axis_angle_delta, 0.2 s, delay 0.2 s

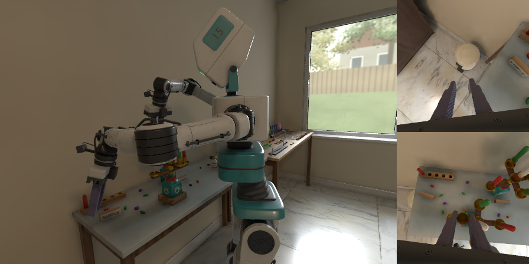R 445 -41 349, 26 -17 -95, -54 -84 0, 27. L 540 322 172, 29 8 -95, 26 -97 0, 33. Base. Camera 73 907 528, 16 -97 -16, -99 -16 -4

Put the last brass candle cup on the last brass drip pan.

right position: 0.5 3.9 -8.1; rotation: -0.01 -0.05 1.00 6.3; gripper: 1.7
left position: 0.0 0.0 0.0
base: 0.0 0.0 0.0
